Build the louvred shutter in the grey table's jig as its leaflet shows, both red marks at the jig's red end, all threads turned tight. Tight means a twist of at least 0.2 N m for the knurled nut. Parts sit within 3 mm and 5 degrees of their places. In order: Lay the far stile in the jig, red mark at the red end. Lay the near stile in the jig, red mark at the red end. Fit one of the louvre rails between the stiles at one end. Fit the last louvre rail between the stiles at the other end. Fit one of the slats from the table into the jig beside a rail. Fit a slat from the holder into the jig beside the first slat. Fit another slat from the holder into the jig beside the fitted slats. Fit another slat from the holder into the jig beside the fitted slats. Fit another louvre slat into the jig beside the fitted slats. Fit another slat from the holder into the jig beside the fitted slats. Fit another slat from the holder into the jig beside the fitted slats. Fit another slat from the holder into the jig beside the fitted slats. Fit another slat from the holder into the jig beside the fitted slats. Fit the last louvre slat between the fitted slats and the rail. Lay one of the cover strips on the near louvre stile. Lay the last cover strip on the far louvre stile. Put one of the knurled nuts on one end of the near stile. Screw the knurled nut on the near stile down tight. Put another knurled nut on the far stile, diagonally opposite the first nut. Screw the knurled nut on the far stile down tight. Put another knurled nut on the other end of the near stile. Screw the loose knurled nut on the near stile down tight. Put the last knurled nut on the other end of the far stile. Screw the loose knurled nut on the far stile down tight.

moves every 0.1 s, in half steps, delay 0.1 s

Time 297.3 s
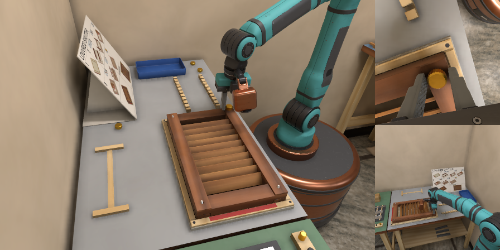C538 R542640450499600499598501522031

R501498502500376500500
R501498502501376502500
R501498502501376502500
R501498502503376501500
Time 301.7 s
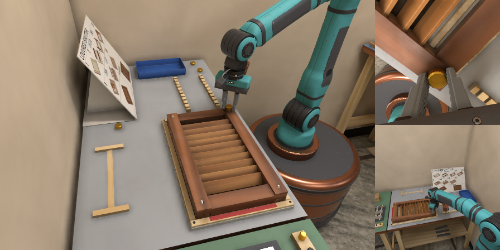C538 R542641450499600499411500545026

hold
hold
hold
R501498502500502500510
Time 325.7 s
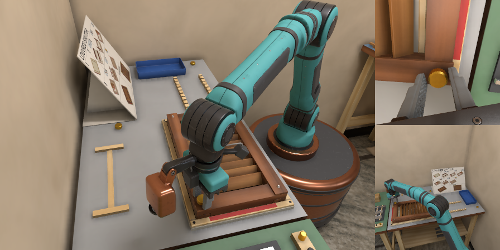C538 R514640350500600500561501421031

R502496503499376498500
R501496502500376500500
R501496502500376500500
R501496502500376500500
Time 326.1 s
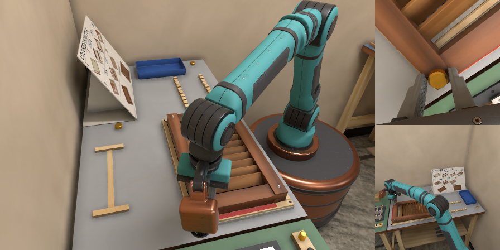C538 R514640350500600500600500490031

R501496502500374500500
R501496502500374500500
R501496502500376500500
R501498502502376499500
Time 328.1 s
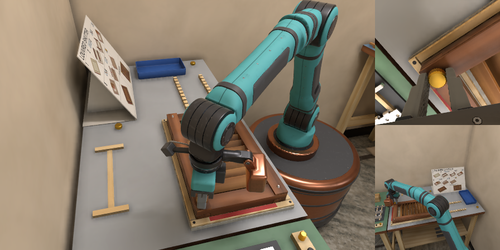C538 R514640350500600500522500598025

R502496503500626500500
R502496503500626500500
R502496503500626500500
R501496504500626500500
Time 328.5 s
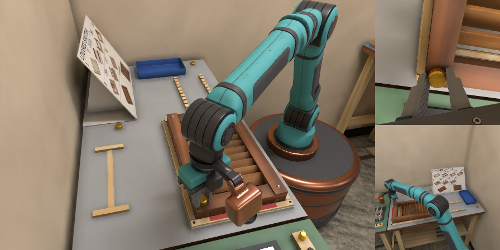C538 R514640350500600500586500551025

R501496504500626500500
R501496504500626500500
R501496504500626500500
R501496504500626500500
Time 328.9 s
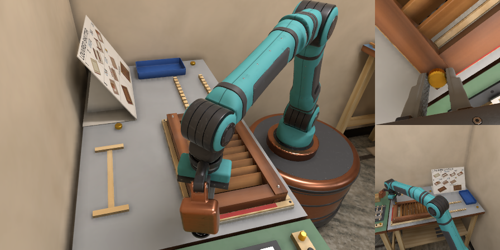C538 R514640350500600500596500471025

R502496503500624500500
R502496503498624501500
R502496503498626501500
R501498504500626500500
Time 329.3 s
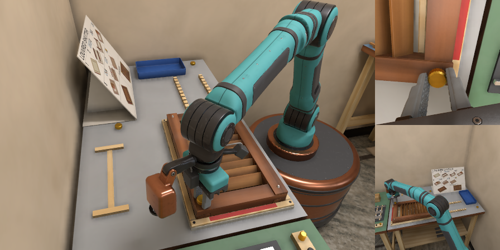C538 R514640350500600500545500411025

R501498504500626500500
R501498504500626500500
R501498504500626500500
R501498504500626500500
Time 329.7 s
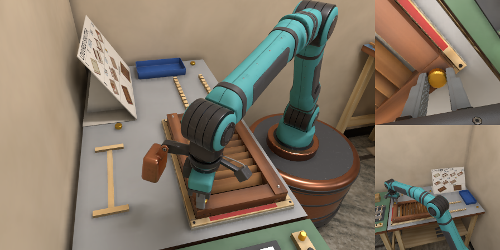C538 R514640350500600500465500406025

R501498504500626500500
R501498504500626500500
R501496504500626500500
R501496504502626499500
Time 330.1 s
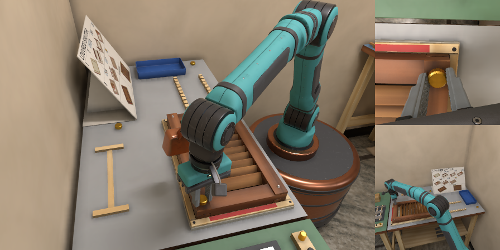C538 R514640350500600499408500461025

R501496504502624499500
R502496503502596499500
R502496503500554500500
hold
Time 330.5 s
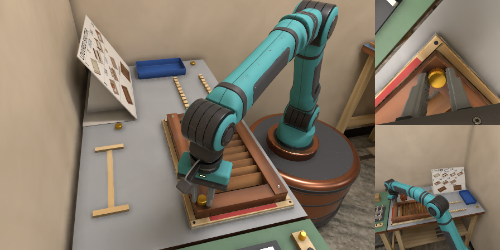C538 R514640350500600500407500536025

hold
hold
R501496504500500500510
R501496504500500500507
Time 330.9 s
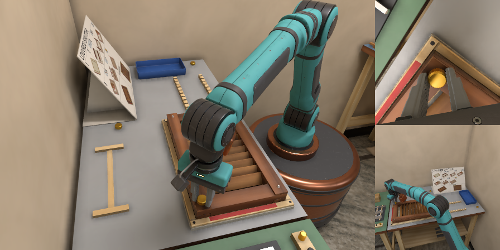C538 R514640350500600500410500543025

hold
hold
R503498501500488500500
R501498502500448500500
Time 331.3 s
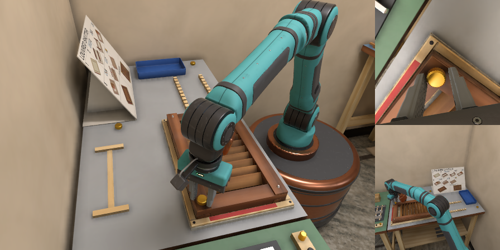C538 R514640350500600500410500543032

R501498502500406500500
R501496502500380500500
R501496502500374500500
R501496502500372500500
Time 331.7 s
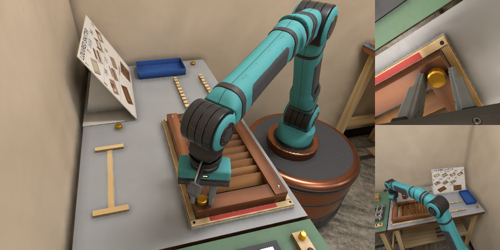C538 R514640350500600500400500495032

R501496502500372500500
R501496502498372501500
R502496503498372501500
R502496503498372501500
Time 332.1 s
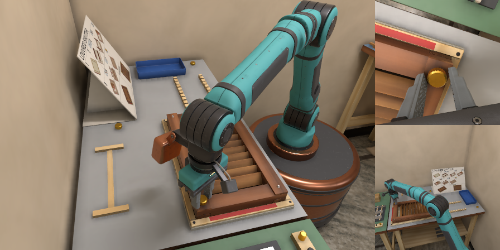C538 R514640350501600500437500422032

R502496503501374502500
R501498502501374502500
R501498502498372501500
R501496502497372499500
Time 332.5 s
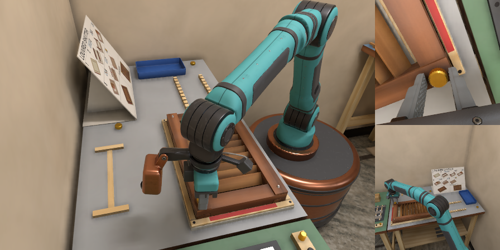C538 R514640350500600501515501401032

R501496502499372498500
R501496502500374500500
R501498502500374500500
R502496503500372500500
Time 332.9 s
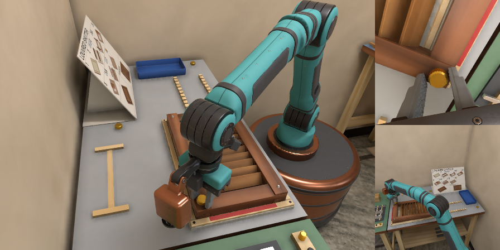C538 R514640350500600500584500445032

R502496503500372500500
R501496502500372500500
R501496502500372500500
R501496502500372500500
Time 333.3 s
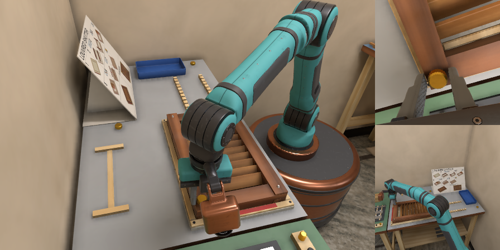C538 R514640350500600500597500525032

R501496502500374500500
R501496502500374500500
R501496502502372499500
R501496502502372499500
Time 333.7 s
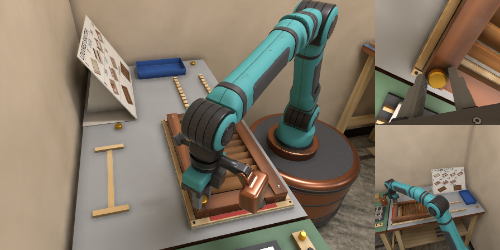C538 R514640350499600500546501589032

R501498502502372499500
R502498503500374500500
R502496503500384500468
R501496502500424500500
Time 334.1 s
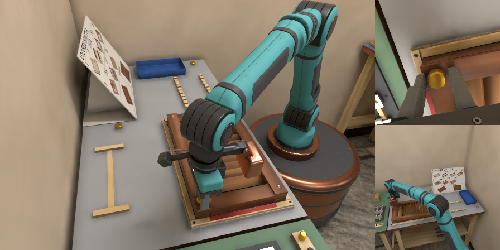C538 R514640350500600500465500594032

hold
R501496502501492502500
R501496502501510502500
R501496502500550500500
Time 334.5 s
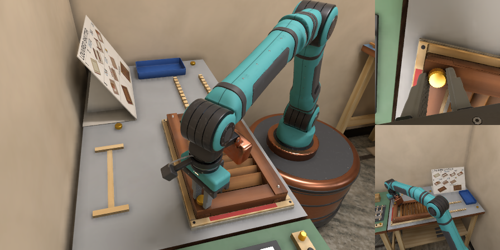C538 R514640350500600500435500576025

R499496503500592500500
R499496503500618500500
R501496504500626500500
R501496504500628500500
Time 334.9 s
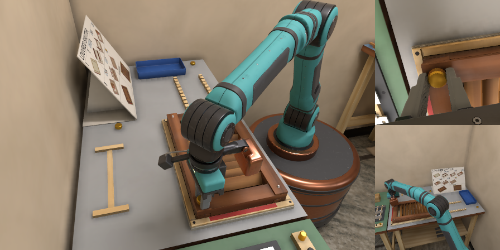C538 R514640350500600500478500598025

R501496504500626500500
R501496504500626500500
R501496504500626500500
R501496504500628500500
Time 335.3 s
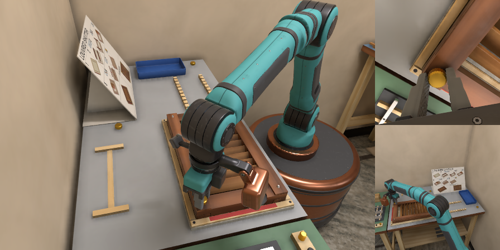C538 R514640350500600500556500583025

R501496504500626500500
R501496504500626500500
R501496504500626500500
R501496504500628500500
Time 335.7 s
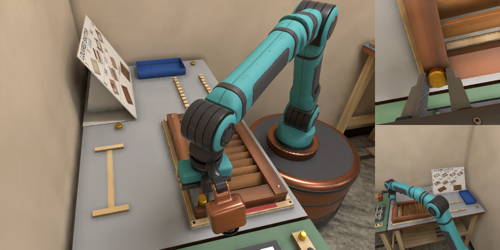C538 R514640350500600500599500516025

R501496504500626500500
R501496504500626500500
R502496503500626500500
R502496503500628500500
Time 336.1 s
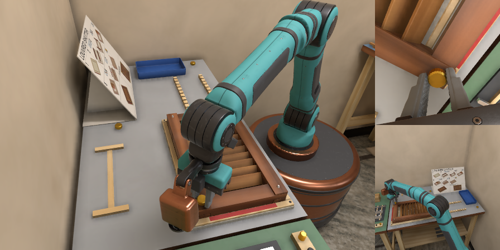C538 R514640350500600500579500439025

R502496503500626500500
R502496503500626500500
R502496503500626500500
R502496503500628500500
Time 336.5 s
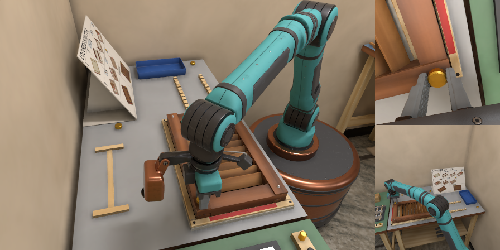C538 R514640350500600500509500400025

R502496503500626500500
R502496503500624500500
R502496503500624500500
R502496503500626500500
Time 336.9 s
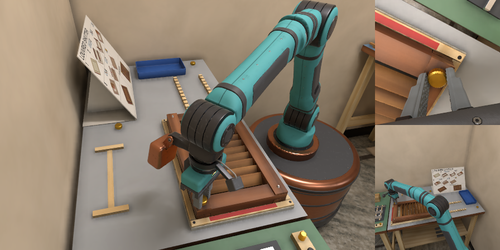C538 R514640350500600500433500426025

R502496503498626501500
R501496502498624501500
R501496502500624500500
R501496502499600498500
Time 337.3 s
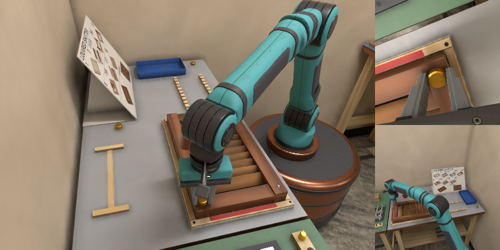C538 R514640350499600500400499498025

R501496502500556500500
R501496502500520500500
hold
hold
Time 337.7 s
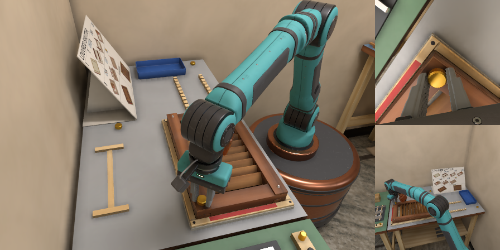C538 R514640350500600500409500542025

hold
R501496502500500500510
R501496502500500500507
hold
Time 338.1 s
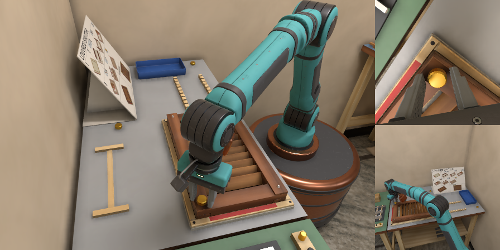C538 R514640350500600500410500543034

hold
R502496503500474500500
R502496503500432500500
R501496502498396501500
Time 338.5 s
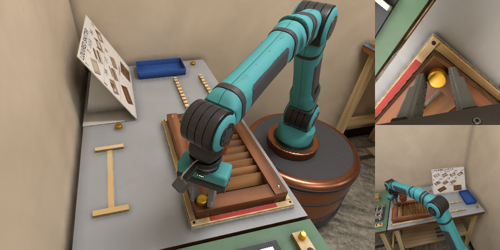C538 R514640350500600500406500533032

R501498502498380501500
R501498502500376500500
R502496503501376502500
R501496502500376500500
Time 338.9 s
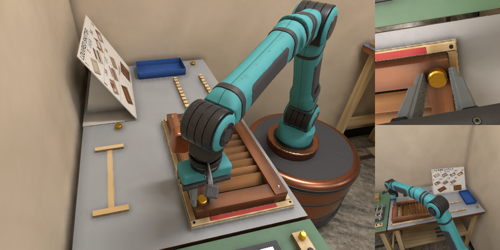C538 R514640350500600500409500458032

R502496503498376501500
R501496502498376501500
R501496502498376501500
R501496502500376500500
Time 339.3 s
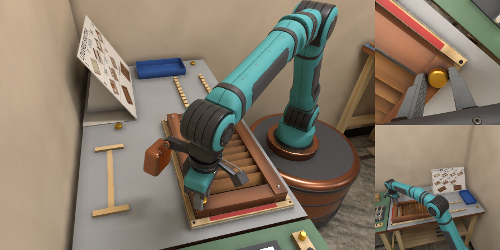C538 R514640350500600500468500405032

R501498502500376500500
R502498503498376501500
R502496503498376501500
R502496503500376500500
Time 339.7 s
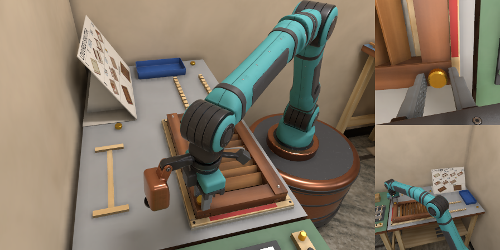C538 R514640350500600500547500412032

R501496502500378500500
R501496502500378500500
R501496502500376500500
R501496502500376500500
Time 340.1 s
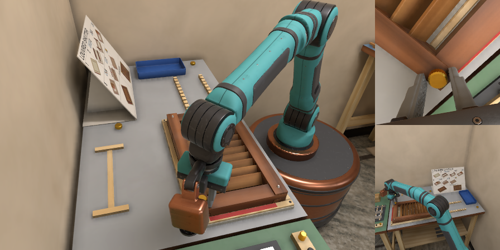C538 R514640350500600500596500473032

R501498502499376498500
R501496502499376498500
R501496502500376500500
R501496502500376500500
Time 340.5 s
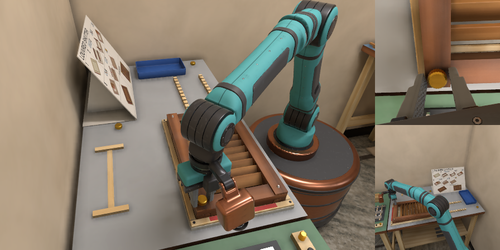C538 R514640350500600500586500552032

R502496503500376500500
R501496502500376500500
R501496502500378500500
R501498502502378499500
